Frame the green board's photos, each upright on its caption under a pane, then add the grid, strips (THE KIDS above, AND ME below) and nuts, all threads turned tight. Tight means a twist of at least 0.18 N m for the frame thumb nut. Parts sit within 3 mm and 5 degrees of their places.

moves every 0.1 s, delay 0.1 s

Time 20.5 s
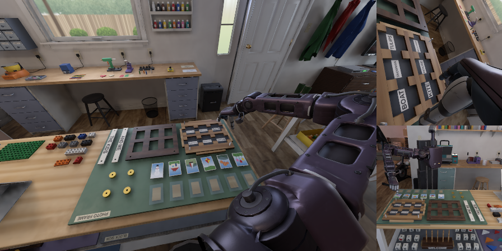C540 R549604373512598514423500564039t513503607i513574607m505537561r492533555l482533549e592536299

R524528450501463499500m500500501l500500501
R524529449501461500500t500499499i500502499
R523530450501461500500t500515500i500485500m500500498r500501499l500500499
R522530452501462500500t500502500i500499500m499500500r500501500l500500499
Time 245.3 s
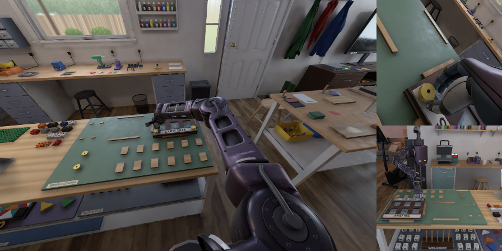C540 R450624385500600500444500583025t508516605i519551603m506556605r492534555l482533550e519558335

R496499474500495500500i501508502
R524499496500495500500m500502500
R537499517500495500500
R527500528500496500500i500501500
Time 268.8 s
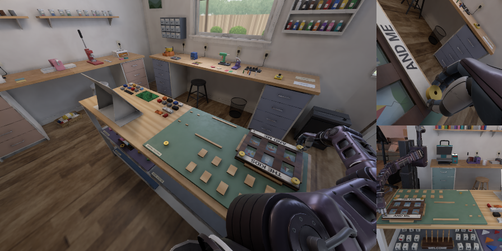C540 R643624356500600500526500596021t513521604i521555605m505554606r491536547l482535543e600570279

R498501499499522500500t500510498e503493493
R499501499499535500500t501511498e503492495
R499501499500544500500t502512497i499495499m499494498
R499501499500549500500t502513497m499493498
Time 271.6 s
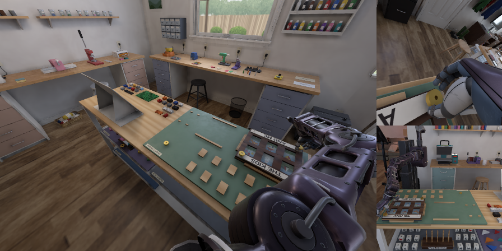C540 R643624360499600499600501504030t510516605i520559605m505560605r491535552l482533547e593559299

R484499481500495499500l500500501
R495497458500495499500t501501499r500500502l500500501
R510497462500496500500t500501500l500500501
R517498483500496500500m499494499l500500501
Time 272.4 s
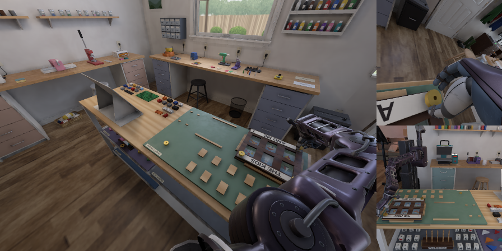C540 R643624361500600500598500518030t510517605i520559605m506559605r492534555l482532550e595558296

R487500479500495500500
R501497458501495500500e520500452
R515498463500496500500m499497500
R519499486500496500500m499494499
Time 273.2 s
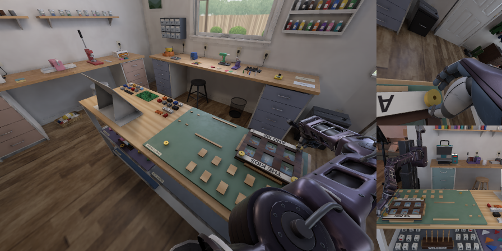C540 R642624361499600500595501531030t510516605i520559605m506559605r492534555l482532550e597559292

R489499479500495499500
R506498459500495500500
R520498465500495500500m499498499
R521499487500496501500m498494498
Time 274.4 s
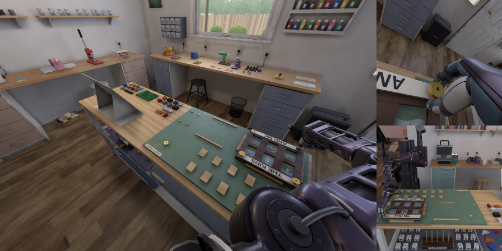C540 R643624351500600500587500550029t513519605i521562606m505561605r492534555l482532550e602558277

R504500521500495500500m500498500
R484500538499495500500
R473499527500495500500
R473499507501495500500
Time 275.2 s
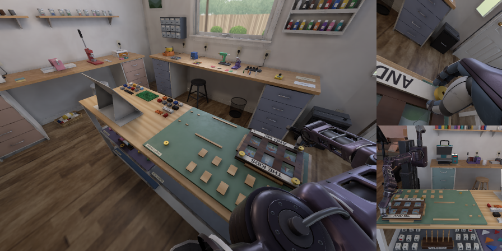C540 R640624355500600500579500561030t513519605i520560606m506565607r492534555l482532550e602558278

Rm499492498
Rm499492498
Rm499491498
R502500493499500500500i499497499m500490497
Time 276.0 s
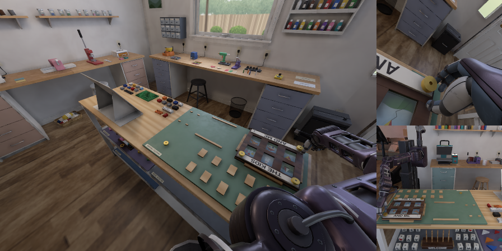C540 R645624351500600500576500565024t513520605i520559605m505553603r492534555l482532550e603558276

R488499532500495500500i500499500m500505502
R472500531500495500500i501502501m500506502
R469499512500495500500
R485499487500495499500
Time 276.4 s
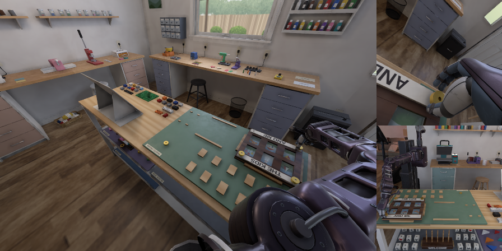C540 R639625359500600500572501570028t512518605i520559606m505559605r492534555l482532550e601558282

R511499468500495499500
R528499470500495500500
R531500487500496500500m499493498
R512500510500496500500i498494499
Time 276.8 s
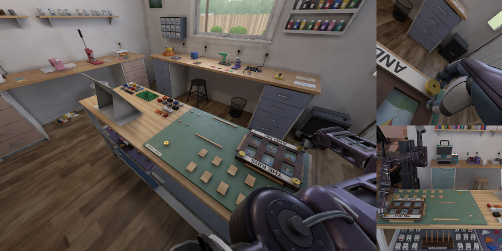C540 R646625351500600500567500575028t513520605i521561606m505560606r492534555l482532550e603559276

R484499529500495500500m500499500
R467500527500495500500
R467499508500495500500
R487499486500495500500t504504500
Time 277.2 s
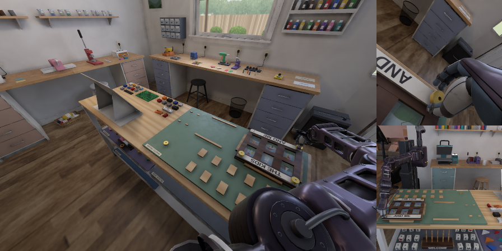C540 R638625359500600500561500579028t512518605i520559605m505559606r492534555l482532550e602559280

R516499470500495500500e505506476
R532499475500495500500e501514488
R531501492500496500500m499494498
R510500511500496500500
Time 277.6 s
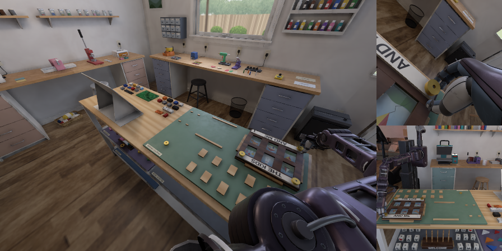C540 R646625352500600500556500583028t513520605i520560606m505560606r492534555l482532550e602562276

R480499526500495500500
R464499522500495499500
R467499504500495500500
R489499484500495500500
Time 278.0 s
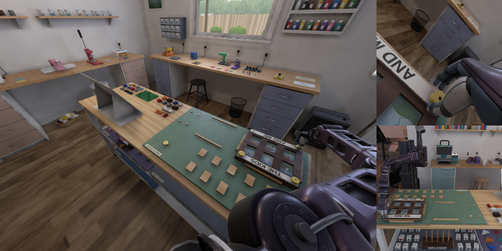C540 R637625358500600500550500587028t512519605i520559605m505559605r492534555l482532550e602561278

R520499474500495500500
R535499480500495500500
R532501496500496500500
R508500512500496500500
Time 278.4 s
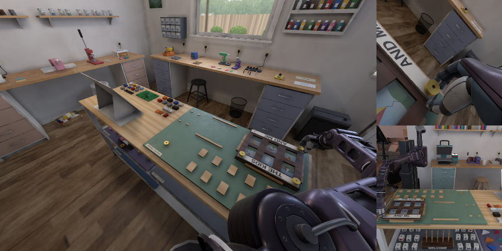C540 R647625353500600500544500590028t513520605i520560606m506559605r492534555l482532550e601565277

R476499523500495499500
R461498516500495499500
R466499498500495500500
R491499484500495500500t504504499
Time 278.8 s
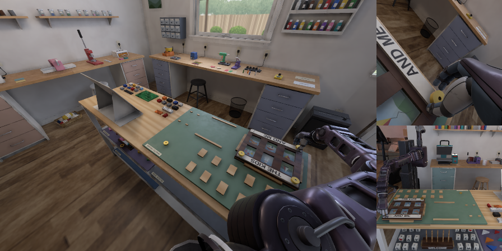C540 R637625358500600500537500593028t512518605i520559605m506559605r492534555l482532550e602563277

R523499478500496500500t501501500
R538500485500495500500
R531502500500495501500
R505500514500495500500t499500500
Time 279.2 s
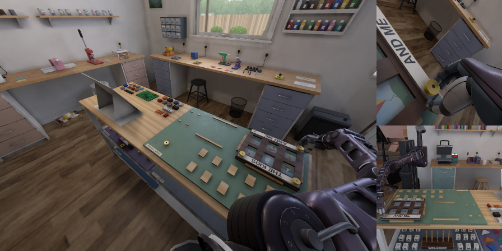C540 R647625353500600500531500595028t513519605i520560606m506559605r492534555l482532550e600568280

R473498521500495499500
R460498511500495499500
R467499493500495500500t504502500
R492499483500496500500t505504500
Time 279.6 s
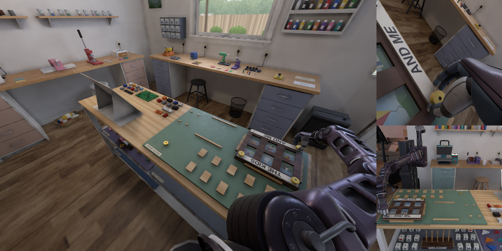C540 R637625357500600500524500597028t511518605i520559605m506559605r492534555l482532550e602566277

R523499482500496500500t502501500
R538500489500496501500
R531502499500496501500t499500500
R514503510499496500500
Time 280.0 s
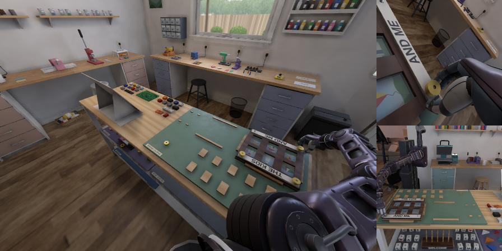C540 R647625353499600500518500598028t513519605i520561606m506560605r492534555l482532550e599569283

R498498515500496499500
R485495512500496499500
R479497503500496499500
R483499493500496500500e512498472
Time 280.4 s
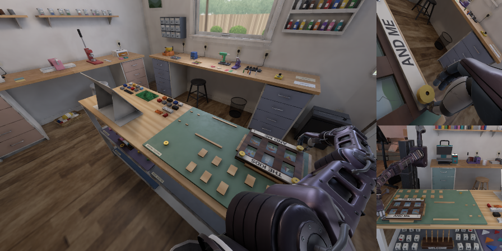C540 R644625357500600500513500599029t509517605i520559605m506559605r492534555l482532550e597569287

R489499491500496501500t504502500
R494499493t505503499
R497499497500499500500t502501500
hold
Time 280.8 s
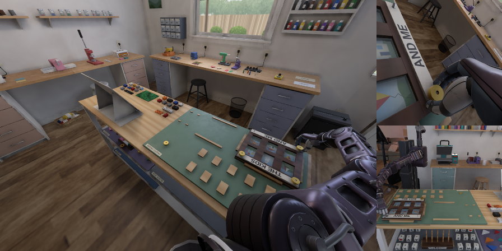C540 R642625355500600500509500600026t513520604i520559605m506559605r492534555l482532550e599568282

Rt499500500
Rt499500500
hold
Rt500505500i500495500m500496500
hold
Rt500505500i500499500m500501500
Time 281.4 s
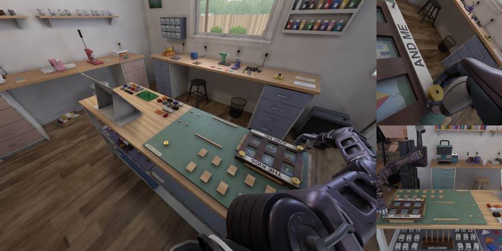C540 R642625355500600500509500600024t513522605i520558606m506558605r492534555l482532550e599569282

Rt500502499i500498499m500499499
Rt501514496i499492498m499493498r500500499l500501499
Rt502524491i498485496m499487496r500500497l500500498
R498499500500504500500t503529487i498482494m499484494
R499499500500518499500i498484494l501500498
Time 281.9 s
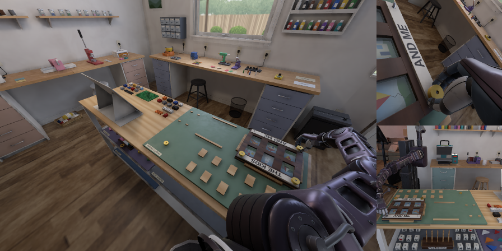C540 R642625355500600500510500599019t513524604i520555605m505556605r492534553l482533548e600568282

R499499500500532499500t503529487i498484494r500500498l501501498
R498499500500538500500i497485495r500500498
R498499500501539500500r500500498l500500498
R498499500501531500500
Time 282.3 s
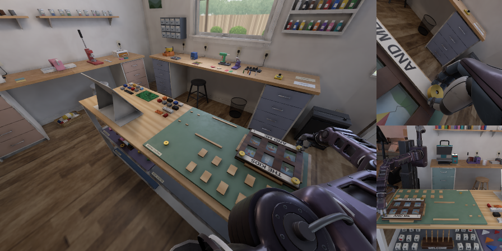C540 R642625355500600499554501584018t513524604i521555605m505556605r492534551l483533546e602558279

R498499500501517500500t503527489i497486495m500487495r500500498l500500498
R499499500t502525490i497487495m500488495r500500498
Rt502521492i497489496m500490496r500501498
Rt502523491i497488496m500489495r500501498l500501499
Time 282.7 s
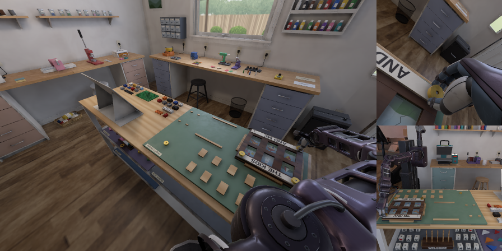C540 R642625355500600500565500576019t513524604i520555605m505556605r492534549l482533544e602554281

R499499499500503500500t503527489i497486496m500487495
R499499499500518500500t504530487i498484495m500486494r500501499e498498509
R499499499500534500500l500501499
R499499500500544500500t503529487i498484494
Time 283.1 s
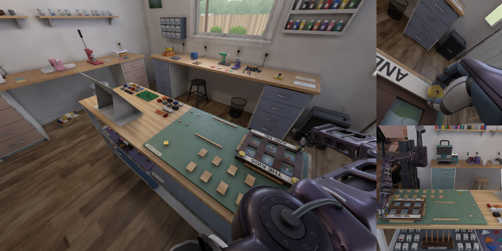C540 R642625355500600500580500560019t513524604i521555606m506556605r492535548l482534543e601553283

R498499500500544500500r499501499
R498499500500530500500
hold
hold
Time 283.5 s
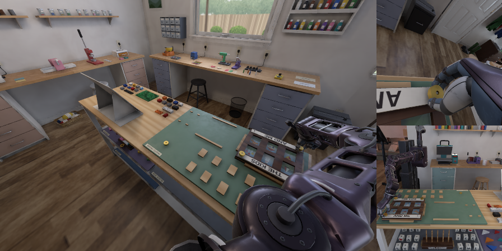C540 R642625355500600500597500522018t512524604i521554605m506556605r491536547l482535542e598553290

hold
R499499499500517500500
R499499499500535500500
R499500499500543500500
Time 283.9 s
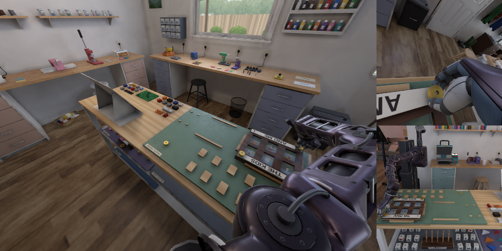C540 R642625356499600500600501501019t512524604i521554605m506556605r491536547l482535542e595554296

R498500498499541500500t505530487
R498499499500529499500
R498498500500514499500
hold
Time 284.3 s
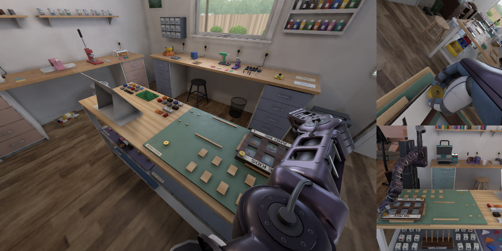C540 R642625356500600500592500461018t510524604i521554605m506557605r491536547l482535542e586558309

hold
hold
Rt508530487m499485494
hold
R498498497
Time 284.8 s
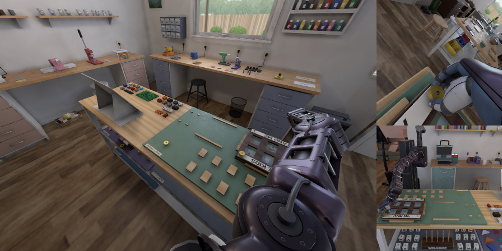C540 R642625356500600500592500461018t511524604i521554605m506557605r491536547l482535542e586558310

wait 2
Rt507528488i497486495m499486494
Rt503513496i498494498m499494498
Rt500499500i500501500m500501500
Rt500498500i500503500m500503500
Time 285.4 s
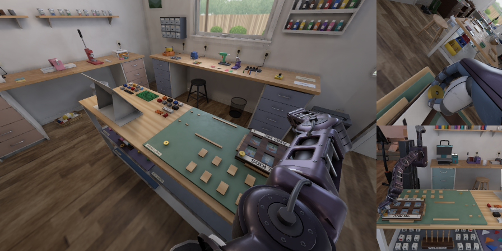C540 R642625355500600500592500461021t512523604i521555605m506557605r491536547l482535542e586557309

Rt500496500i500504500m500504500
Rt501492500i500508500m500508500r500500501l500499501
Ri499507500m500504500r500498505l500498504
Rt501496500i499504500r500499504l500499503
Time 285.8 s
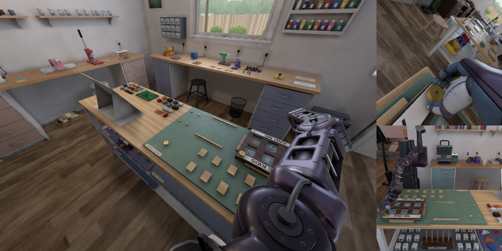C540 R642625355500600500592500461035t512516604i521562605m506564605r491535548l481534544e586557309

Rm499499500l501499505
R498499498500498500500r501498503
R498499498500495500500r501498503l501499503
R498499497500482500500e517490479
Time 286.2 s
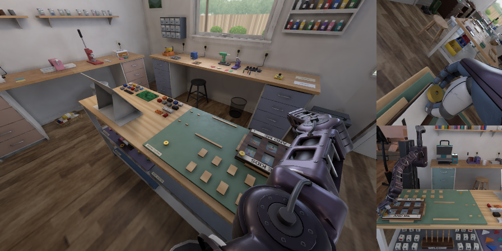C540 R642625355500600500593500464036t513515604i520563605m505563605r492533553l482533548e587557307

R498499498500465500500l500500502
R498498498500453500500r500501501l500500501
R498498499500450500500
R498498499501449500500t500501500
